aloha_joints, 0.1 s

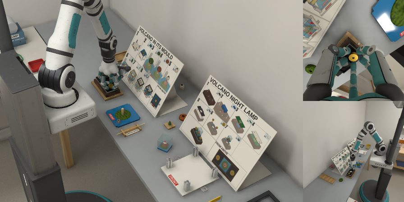R joints -33 30 127 1 23 -134, 400 220 928, 0 1 -100, -97 26 0, 35, tips 0 -26 147, 24 -8 147, 15 20 147, -15 20 147, -24 -8 147. Torso joints 785. Base. Camera -352 -1268 2196, 43 64 -64, 83 -55 0
[-0.568, 0.523, 2.221, 0.019, 0.394, -2.330, 0.22, 0.000, -0.026, 0.147, 0.024, -0.008, 0.147, 0.015, 0.020, 0.147, -0.015, 0.020, 0.147, -0.024, -0.008, 0.147, 0.785, 0.000, 0.000, 0.000]

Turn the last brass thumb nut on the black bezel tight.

[-0.575, 0.523, 2.222, 0.000, 0.393, -2.778, 0.22, 0.000, -0.026, 0.147, 0.024, -0.008, 0.147, 0.015, 0.020, 0.147, -0.015, 0.021, 0.147, -0.025, -0.008, 0.147, 0.785, 0.000, 0.000, 0.000]
